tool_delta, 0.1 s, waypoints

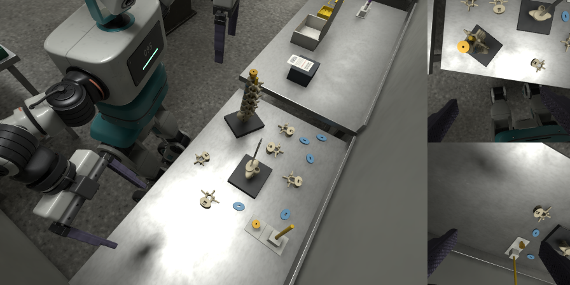R -189 527 126, 42 90 -13, 30 0 95, 128. L 46 426 601, 0 100 0, -30 0 -95, 128. Base. Camera 873, 2 86 51, 100 -2 0

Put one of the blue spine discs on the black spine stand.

R500500500500501500500 L500500500 B529499460
